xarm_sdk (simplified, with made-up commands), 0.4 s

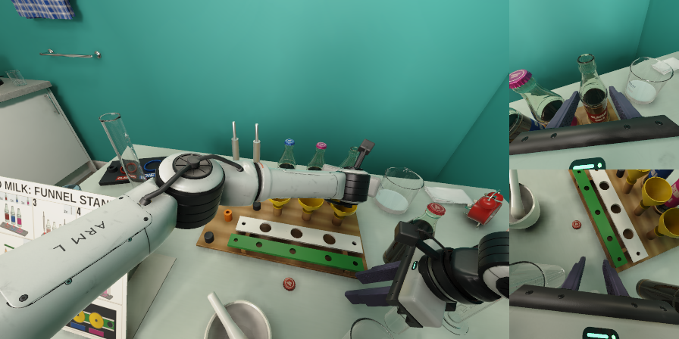R 392 -154 61, 22 37 -90, 86 -51 0, 42. L 704 -153 115, 83 -20 -53, -23 -97 0, 73. Base. Head 12 38. Camera 154 18 528, 77 16 -61, 21 -98 0
right.set_servo_cartesian([392.4, -154.1, 61.2, 179.7, -25.6, 59.3])
right.set_gripper_position(281)
left.set_servo_cartesian([703.9, -152.5, 115.3, 179.7, -58.1, -13.1])
left.set_gripper_position(486)
base.move(0.0, 0.0, 0.0)
head.move(12.0, 38.0)

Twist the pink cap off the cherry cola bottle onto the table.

right.set_servo_cartesian([392.6, -156.3, 61.1, 179.5, -25.4, 59.3])
left.set_servo_cartesian([700.7, -152.2, 118.2, 179.6, -58.1, -13.0])
base.move(-0.2, 0.0, 0.0)
